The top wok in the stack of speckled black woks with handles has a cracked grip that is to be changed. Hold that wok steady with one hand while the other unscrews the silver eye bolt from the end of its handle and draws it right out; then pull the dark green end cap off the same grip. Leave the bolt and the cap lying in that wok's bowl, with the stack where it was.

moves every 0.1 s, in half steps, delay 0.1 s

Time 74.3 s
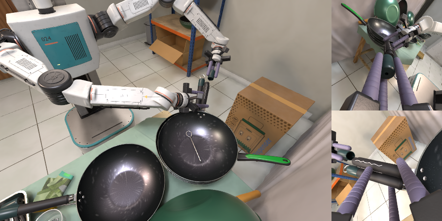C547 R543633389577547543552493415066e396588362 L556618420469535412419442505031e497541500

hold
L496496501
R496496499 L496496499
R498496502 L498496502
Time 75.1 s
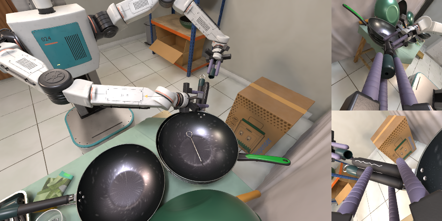C547 R543633389577547543552492415066e396588362 L557617422469535412419442505031e497541501

hold
R496496501500500500500
hold
hold
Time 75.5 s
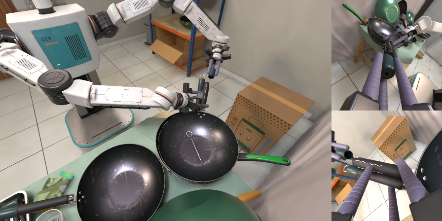C547 R543633389577547543552492415066e396588362 L557618422469535412419442505031e497541501

hold
R496496501500500500522 L497484503500500498500
L499468504501498496500
R491490496500500502500 L498448502504498493500
R484482490499502504500 L497438497508496490500
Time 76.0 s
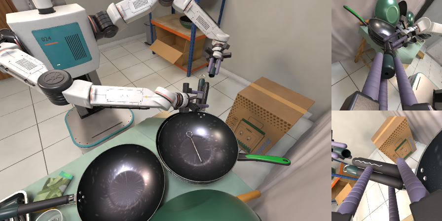C547 R543633389577547543552492415073e396588362 L557615422470536412418443505031e496539502

R468468480499502504500 L487442475512494484500
R455456473 L477458450513494478500
R450446458497502503500 L465478427516494475500
R452444448494504507500 L460492413518492475500e462426432
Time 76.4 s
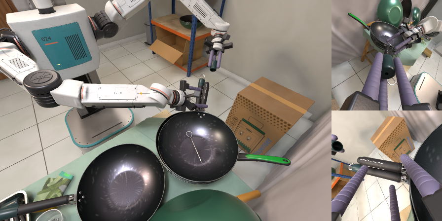C547 R537627385577549542551493415088e390582352 L555604417478546414412453498031e489523499

R452440438492506508500 L457496408518492473500e458430423
R452444432490506510500 L457496408520492474500
R452452423487508511500 L455494408520492474500
R449466419484510515500 L455496408520492476500
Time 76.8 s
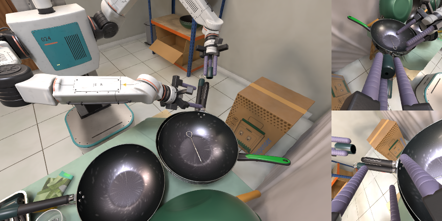C547 R527615372575555535548490413088e381567340 L547603397493560420405472487031e479507484

R446484414482512516500e469432485 L459502411520494476500
R445494410482514516500 L459510411519496478500
R443498407481514518500 L459522411517496479500
R441500407480514518500 L460532413517496481500
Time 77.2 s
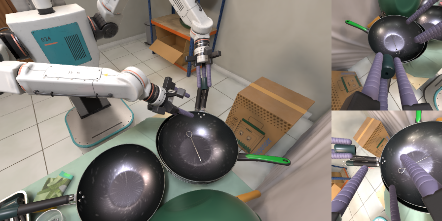C547 R516611353571567521541484410088e373552336 L538604377508571430402492480031e467499466

R441500407480516518500 L461538417516496483500e462508395
R441498407481516518500 L460542415516496483500
R442496405481514518500 L458544415516496483500
R441498407479514520500 L460542415516496483500
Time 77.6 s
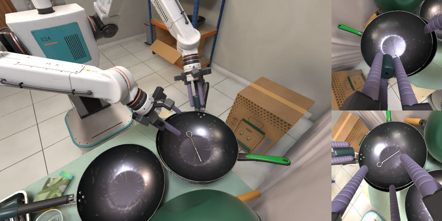C547 R503611332563578503533476409088e366542334 L529613358520578441403507478031e458500444

R439498406479516520500e493466511 L459542417516496483500e443542397
R439496408480516518500e495472511 L461542419516498485500e446552404
R444496412482514516500e496480509 L467548427513498487500e447560408
R449496419482512514500 L475554439510498490500
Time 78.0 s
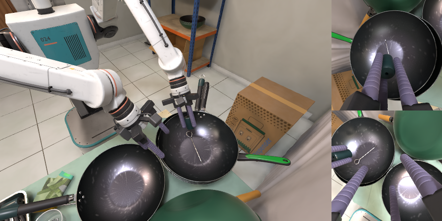C547 R491611311551585484527467410088e363534335 L521623339530582451405521477031e445508422

R462498442487510511500 L487566458506498493500
R476498468492506508500 L499574477503500497500
R490498488495502505500 L507574489
R497498497 L510568494
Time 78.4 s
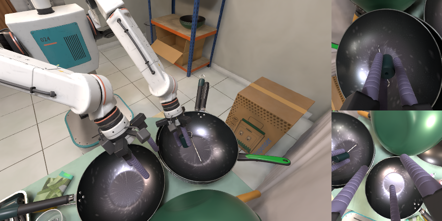C547 R482611297542587473524461411088e362531336 L517638329535583457407528478031e440521408

L507552495
L503538497
L500522500
L500512502500500500516
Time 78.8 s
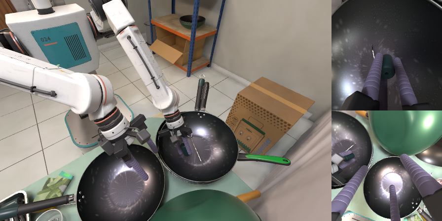C547 R482611297541587472524460411088e362531337 L519651327535583457406528478031e446529405

hold
hold
hold
L500498502
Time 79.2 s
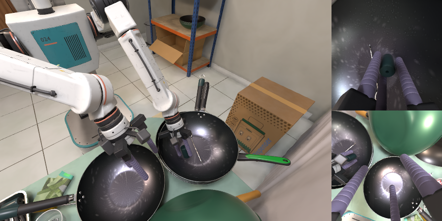C547 R482611297541587472524460411088e362531337 L519653327535583457406528478048e447530405

hold
hold
hold
hold
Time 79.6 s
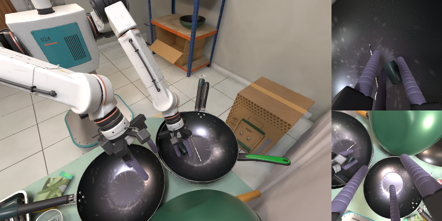C547 R482611297541587472524460411088e362531337 L519653327535583457406528478047e447530405

hold
L499500504
R497498503
hold
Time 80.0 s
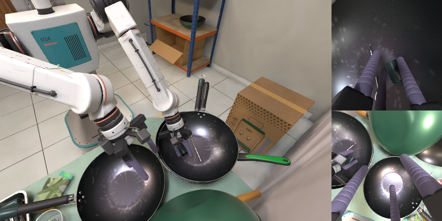C547 R482611297542587472524460411088e362531337 L519653327535583457406528478048e447530405

hold
hold
L497486503
L494474507
L491452512
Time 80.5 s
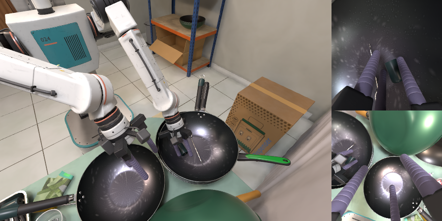C547 R482611297541587472524460411088e362531337 L519652328535583457406528478047e447530406

L486436517
L483420521
L480412524
L480404526
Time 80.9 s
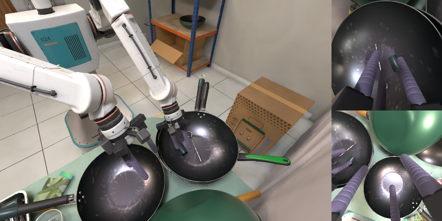C547 R482611297541587472524460411088e362531337 L517639331535583456406528478047e442519409

L477400528
L477400530e455446535
L479408528e470450542
L483430521e479466530
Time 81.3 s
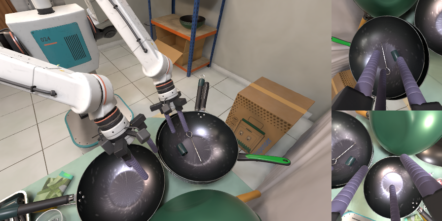C547 R482611297541587472524460411088e362531337 L512618336535583456407528478047e431506417

L489456512e483484513
R500498500 L495480505e491498502
Le501504496
L500498502
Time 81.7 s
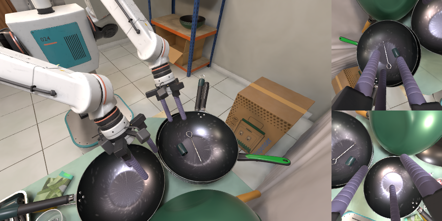C547 R482611297541587472524460411088e362531337 L510608339535583457406528478047e426500423

L500496502
hold
hold
hold
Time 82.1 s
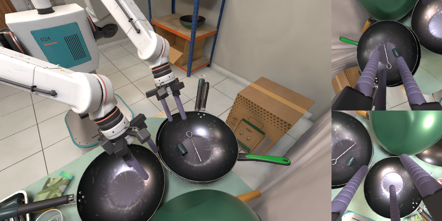C547 R482611297541587472524460411088e362531337 L510607339535583457406528478047e426500423

hold
hold
hold
hold
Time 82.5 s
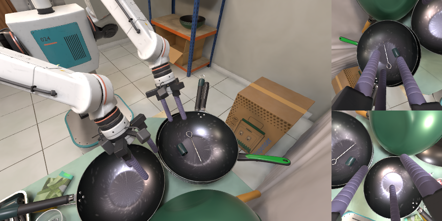C547 R482611297541587472524460411088e362531337 L510607339535583457406528478047e426500423

hold
hold
hold
hold
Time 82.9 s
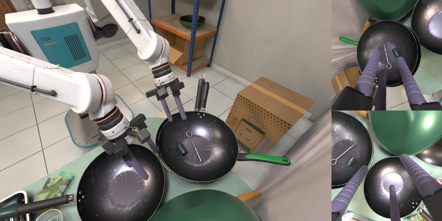C547 R482611297541587472524460411088e362531337 L510607339535583457406528478047e426500423

done
